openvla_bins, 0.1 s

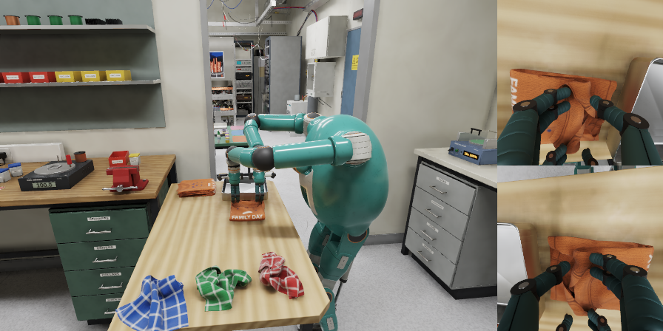R 49 156 1405, 0 92 40, 10 40 -91, 28, tips 0 -23 145, 12 22 146, -12 22 146. L -67 159 1400, 1 91 41, -10 -41 91, 28, tips 0 23 146, 12 -22 147, -12 -22 147. Base. Camera 668, -2 -95 -32

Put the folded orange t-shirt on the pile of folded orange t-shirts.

128 128 124 134 128 129 58 128 128 128 128 128 128 128 128 128 129 127 124 134 128 129 57 128 128 128 128 128 128 128 128 128 128 128 128
